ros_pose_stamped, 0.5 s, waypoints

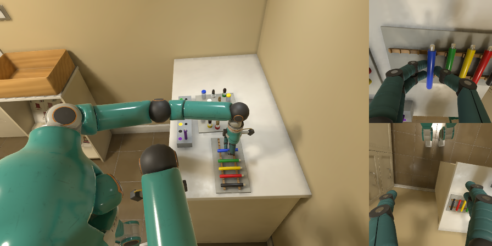R 337 -79 1079, 0 0 -100, 0 100 0, 126, tips 0 -75 146, 12 74 147, -12 74 147. L 612 210 850, -8 1 -100, -20 -98 1, 9, tips 0 13 145, 12 -12 146, -12 -13 146. Base. Camera 367 -309 1670, 8 66 -75, 98 -20 -7
right_pose: {position: {x: 0.3368, y: -0.0795, z: 1.0795}, orientation: {x: 0.000, y: -1.000, z: 0.001, w: 0.002}}
right_gripper: {position: 0.1261}
right_thumb: {thumb_x: 0.0000, thumb_y: -0.0749, thumb_z: 0.1456}
right_index: {index_x: 0.0115, index_y: 0.0736, index_z: 0.1467}
right_middle: {middle_x: -0.0115, middle_y: 0.0736, middle_z: 0.1467}
left_pose: {position: {x: 0.6122, y: 0.2102, z: 0.8499}, orientation: {x: -0.994, y: 0.099, z: 0.040, w: 0.001}}
left_gripper: {position: 0.0090}
left_thumb: {thumb_x: 0.0000, thumb_y: 0.0134, thumb_z: 0.1446}
left_index: {index_x: 0.0115, index_y: -0.0124, index_z: 0.1461}
left_middle: {middle_x: -0.0115, middle_y: -0.0130, middle_z: 0.1460}
base: {forward: 0.0000, left: 0.0000, turn_left: 0.000}

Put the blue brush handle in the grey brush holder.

right_pose: {position: {x: 0.3365, y: -0.0790, z: 1.0795}, orientation: {x: 0.000, y: -1.000, z: 0.001, w: 0.002}}
left_pose: {position: {x: 0.6016, y: 0.2514, z: 0.8889}, orientation: {x: -0.979, y: 0.016, z: -0.175, w: -0.102}}
left_gripper: {position: 0.0000}
left_thumb: {thumb_x: 0.0000, thumb_y: 0.0033, thumb_z: 0.1402}
left_index: {index_x: 0.0115, index_y: -0.0037, index_z: 0.1431}
left_middle: {middle_x: -0.0115, middle_y: -0.0055, middle_z: 0.1432}
base: {forward: -0.0001, left: 0.0002, turn_left: 0.000}
